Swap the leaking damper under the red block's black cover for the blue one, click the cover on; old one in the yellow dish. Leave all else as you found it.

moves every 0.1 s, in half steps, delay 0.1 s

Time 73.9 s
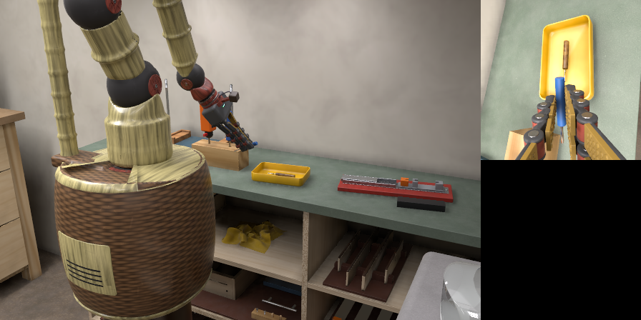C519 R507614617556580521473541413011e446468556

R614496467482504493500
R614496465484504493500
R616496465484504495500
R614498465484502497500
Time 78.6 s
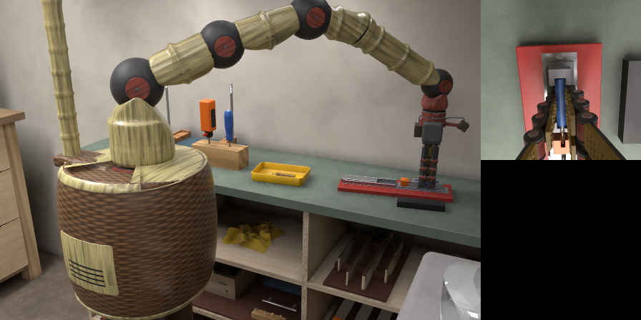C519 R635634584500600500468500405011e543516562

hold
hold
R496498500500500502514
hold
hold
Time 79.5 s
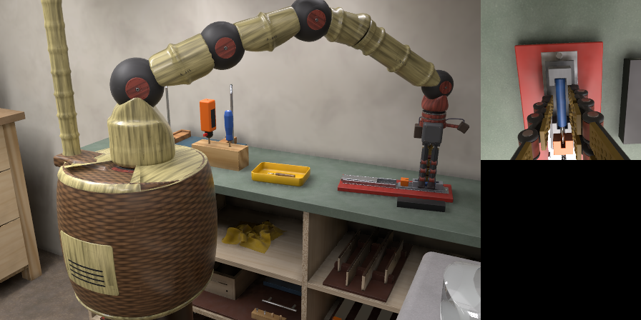C519 R635634584499600500468499405025e543517562

hold
R498488498
R496474500
R496458498500500496500
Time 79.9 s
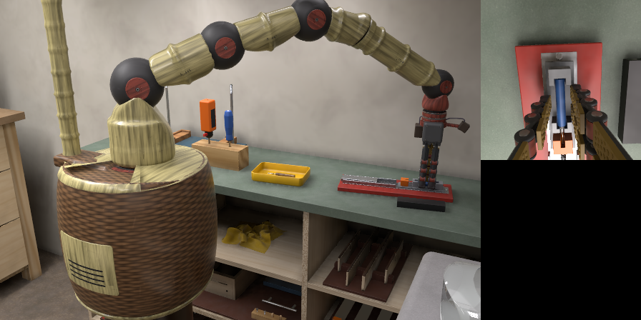C519 R635633584499600500468499405025e543517562

R492446494498498492500
R489446483495500484531
R483458471491500476500
R480474463488500467500
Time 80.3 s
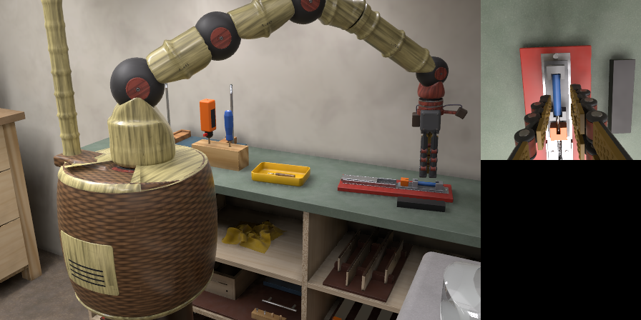C519 R634623581510599497469500405025e537502561

R476484459488500463500
R476488459488500463500
R476492459486500463500
R478494463486502465500
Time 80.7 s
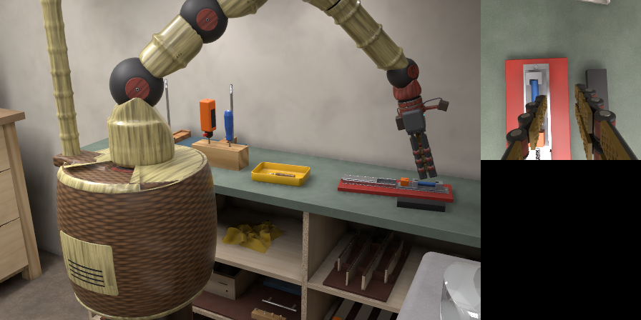C519 R630621573532594490469500405041e529490561

R479498469489500469500
R481498473491500474500
R481502473491500474500
R481504473489500471500
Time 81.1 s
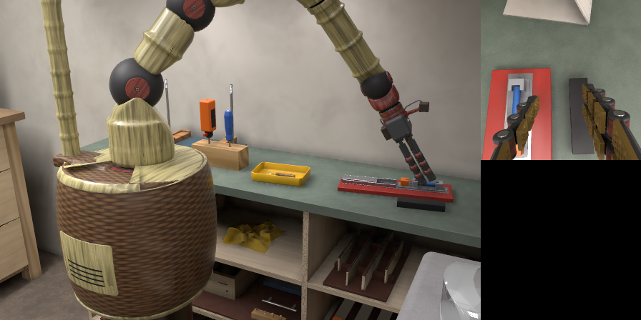C519 R626621567551584483469500405056e523485560

R481510473491500472500
R483516473493502476500
R487522477495502482500
R493522486496500490500
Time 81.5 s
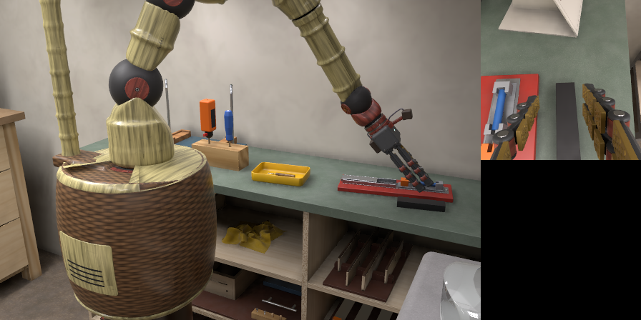C519 R623625561565573479468500405056e516490559

R496516494
R498506498498500498500
hold
hold
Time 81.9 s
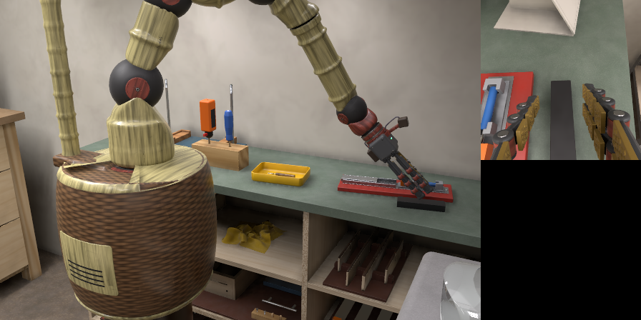C519 R622628560567571478469500405056e515495559

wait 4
R498496498
hold
R498496498
hold
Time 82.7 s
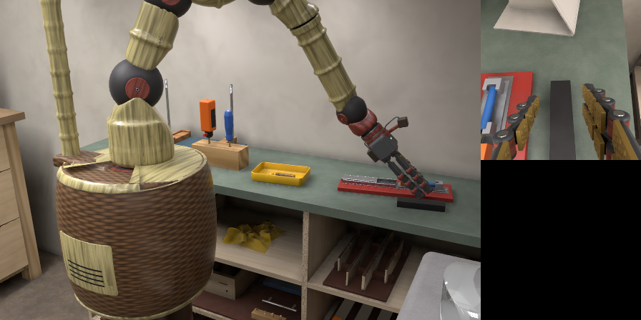C519 R622628560567571478469500405056e515495559

hold
R496510500
R496522500
R496532500
R498530500
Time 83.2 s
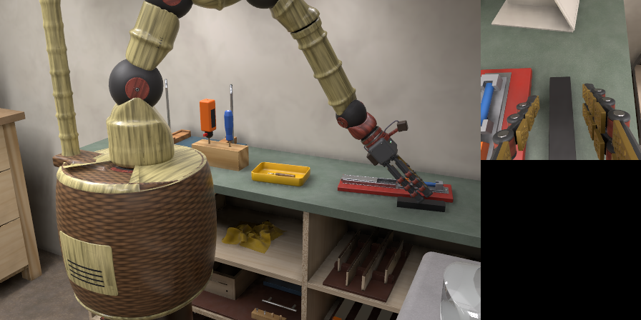C519 R622632560567571478469500405056e516497559

R496526500
R498514500
R496506498
hold
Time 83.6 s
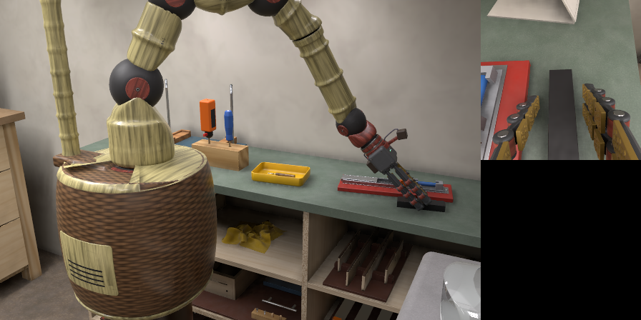C519 R622637560567571478469499405056e518502560

hold
R498496500502500500460
R498496500502500500460
R498496500500500500460
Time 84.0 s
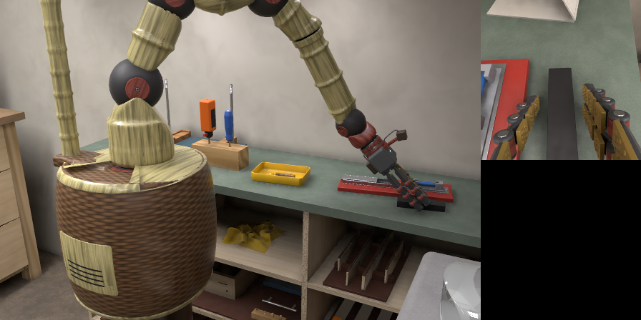C519 R622637560567571478469500405056e518502560

hold
R496496500
hold
R496496498500500498460
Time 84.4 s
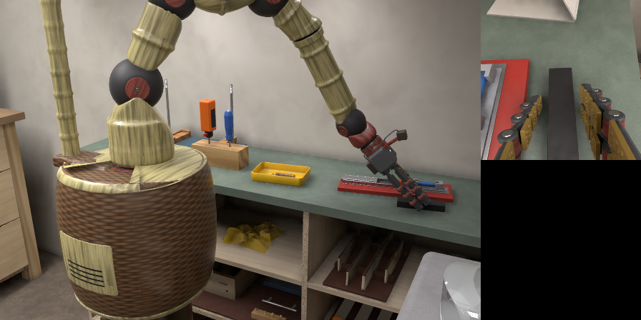C519 R622637560567571478469500405046e518502560

R498496498500500498460
hold
R498496500
hold
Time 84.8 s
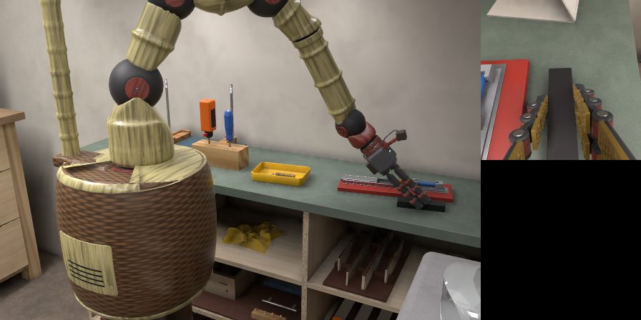C519 R622637560567571478469500405033e518502560

hold
hold
hold
R498484498
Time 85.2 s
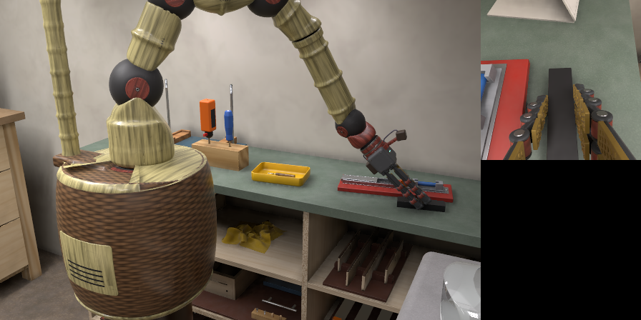C519 R622637560567571478469500405032e518502560

R498468500
R500442504
R500426510
R510428537
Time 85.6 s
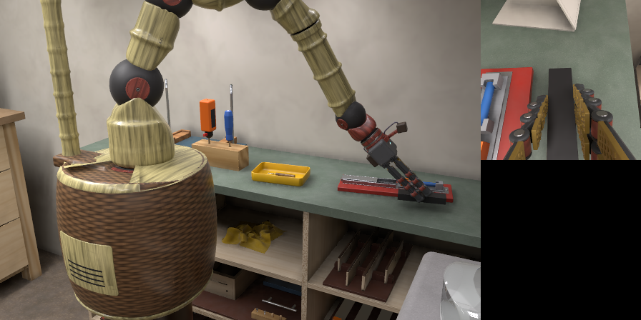C519 R623628561567571478469500405032e515495559

R519446563
R528474585
R530494587
R525506575500500500500
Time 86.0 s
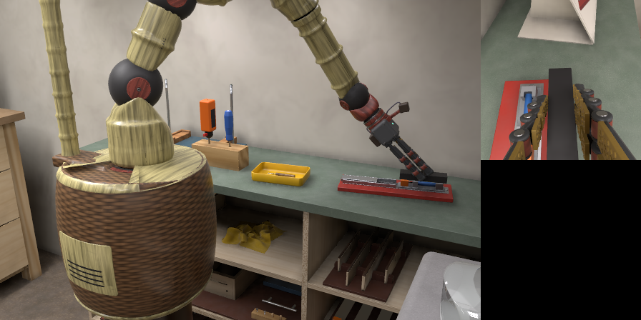C519 R627621574567571478468500405032e516492565

R515512557
R507512532
R501510512
R498506502
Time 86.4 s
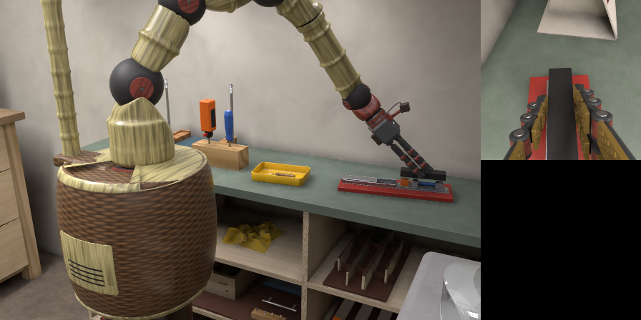C519 R631625585567571477468500405032e520497573

hold
hold
hold
R498504502
R498512502
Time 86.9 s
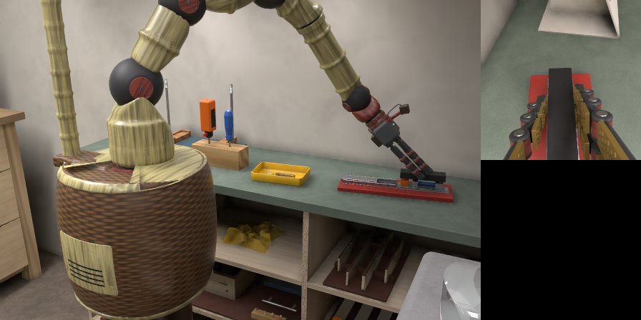C519 R631625585567571478469500405032e520497573

R496520500
R496520500
R496522500
R498516500
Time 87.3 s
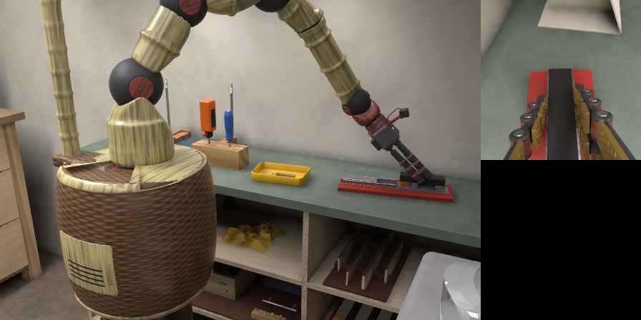C519 R631629585567571478469500405032e521500573

hold
hold
R498508500
R498514500
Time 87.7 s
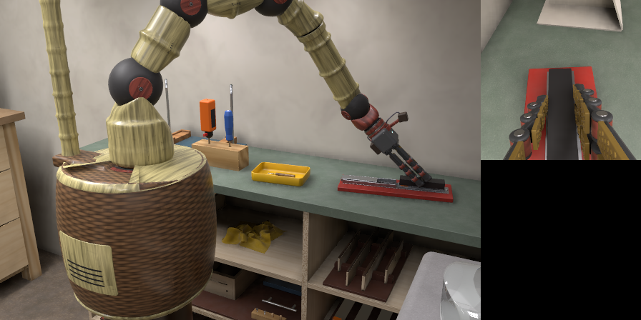C519 R631631585568570477469500405032e522502574

R498518500
R498522500
R498524500
R498522500
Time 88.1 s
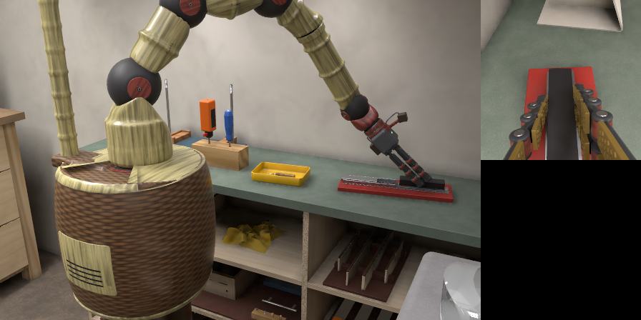C519 R631631585568570477469499405032e522503574

R498514500
R498506500
R498496500
R498490500
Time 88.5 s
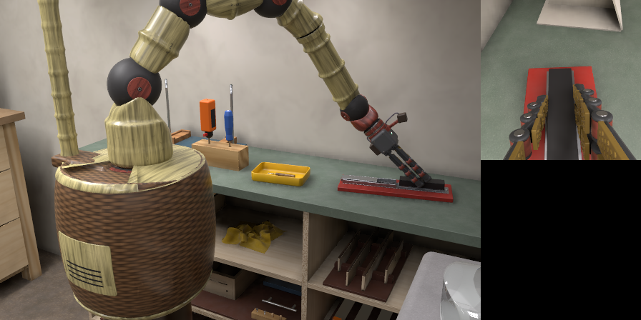C519 R630631585568570477469499405032e522503574

R498488500
hold
hold
R498488500502500500524
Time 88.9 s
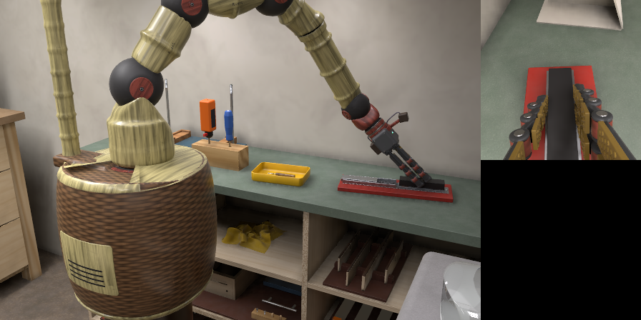C519 R631631585567571477469499405032e522502574

hold
hold
hold
hold
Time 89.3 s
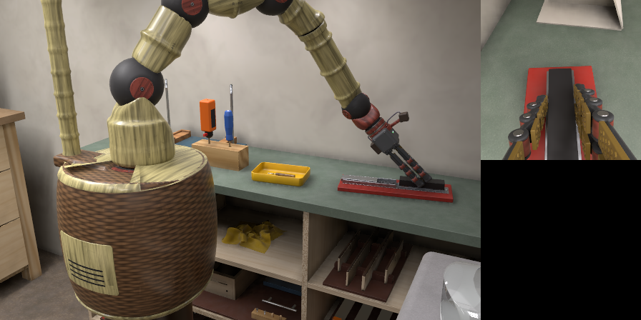C519 R631630585567571478469500405039e521501573

hold
hold
hold
R496490498
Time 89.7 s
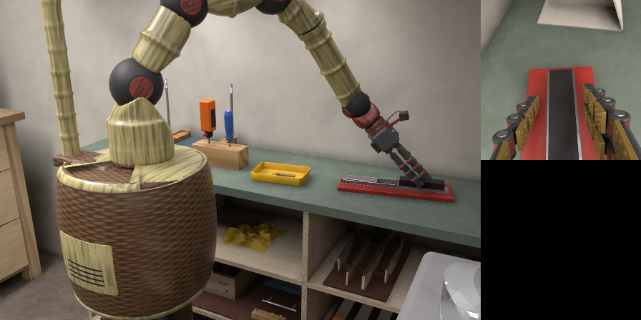C519 R631630585567571478469500405056e521501573

R496480500
R496458500
R492436502
R484420503500500500540
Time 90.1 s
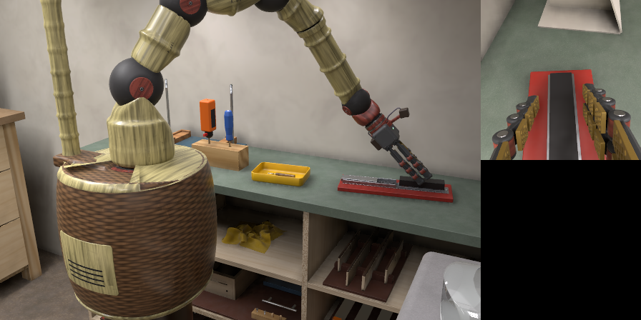C519 R631627585567571478469500405056e520498573

R472416507500500500540
R466426508500500500540
R467438510500500500540
R474458507500500500540
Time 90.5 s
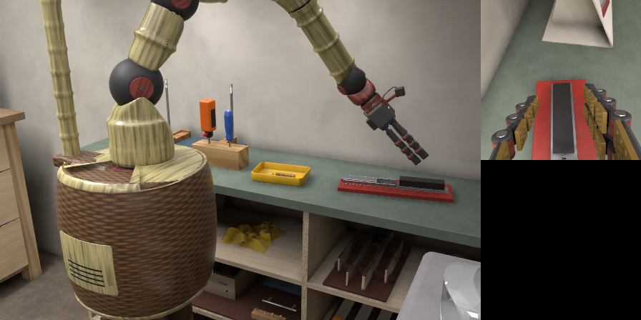C519 R626611587567571478469500405060e513486572

R482474503
R488486501
hold
R496494500
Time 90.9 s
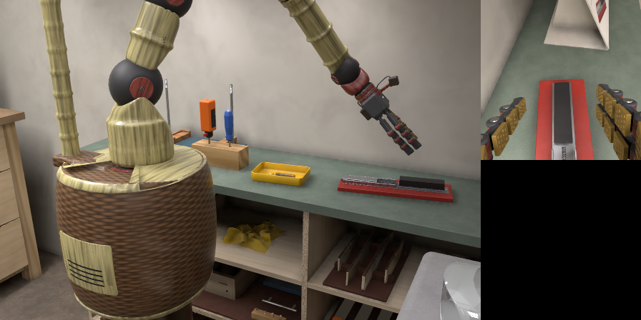C519 R622606588567571479469501405093e509482571

hold
hold
hold
hold
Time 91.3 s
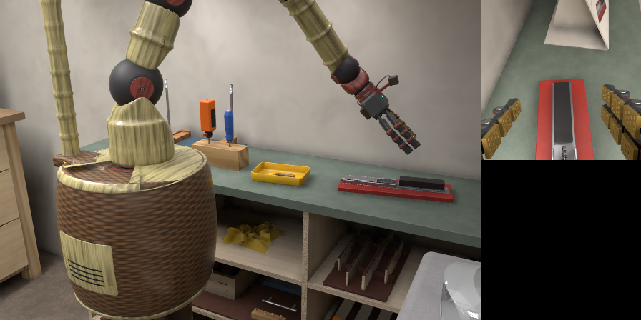C519 R622605588567571478469500405100e509481571

hold
hold
hold
hold
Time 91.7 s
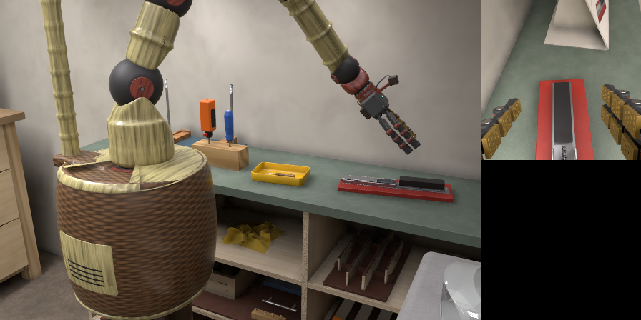C519 R622605588567571478469500405100e509481571

done
